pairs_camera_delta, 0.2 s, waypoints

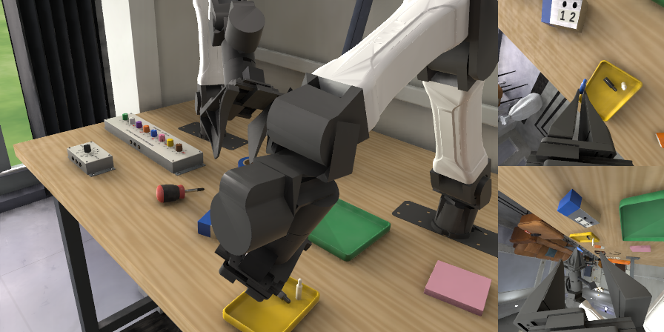R -24 -20 735, 10 91 -40, 86 12 49, 64. L 8 122 580, -37 66 65, 82 56 -9, 7. Camera 445, 2 -89 -46

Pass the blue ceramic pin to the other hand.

R: position x=+10 y=-12 z=-4 rotation rx=-4.1 ry=+5.2 rz=+3.1 | L: position x=-14 y=-22 z=+38 rotation rx=+8.1 ry=+1.2 rz=-2.9 grip=-5
